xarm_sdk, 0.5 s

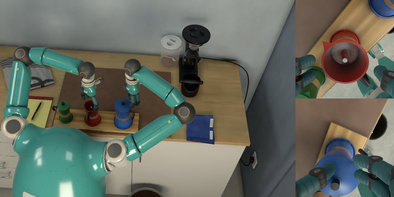R 401 -203 205, 1 0 -100, -79 -61 -1, 23, tips 0 -21 145, 12 19 146, -12 20 146. L 360 -4 168, 0 1 -100, -64 -77 0, 78, tips 0 48 146, 12 -47 146, -12 -47 147. Base. Camera -628 -481 1551, 61 12 -78, 24 -97 4
right.set_servo_cartesian([400.8, -203.2, 205.4, -179.6, 0.0, -52.6])
right.set_gripper_position(156)
right.move_thumb(0.0, -20.8, 145.3)
right.move_index(11.5, 19.2, 146.2)
right.move_middle(-11.5, 19.6, 146.2)
left.set_servo_cartesian([359.5, -4.2, 168.5, -179.7, 0.5, -39.8])
left.set_gripper_position(525)
left.move_thumb(0.0, 48.2, 145.7)
left.move_index(11.5, -46.7, 146.3)
left.move_middle(-11.5, -46.8, 146.9)
base.move(0.0, 0.0, 0.0)

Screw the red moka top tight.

right.set_servo_cartesian([400.7, -203.0, 205.4, -179.6, 0.0, -52.6])
right.set_gripper_position(157)
right.move_thumb(0.0, -21.6, 146.0)
right.move_index(11.5, 19.1, 146.3)
right.move_middle(-11.5, 20.6, 146.2)
left.set_servo_cartesian([359.6, -3.7, 168.3, -179.2, 0.2, 22.9])
left.move_thumb(0.0, 48.1, 145.8)
left.move_index(11.5, -47.5, 146.2)
left.move_middle(-11.5, -46.7, 147.0)
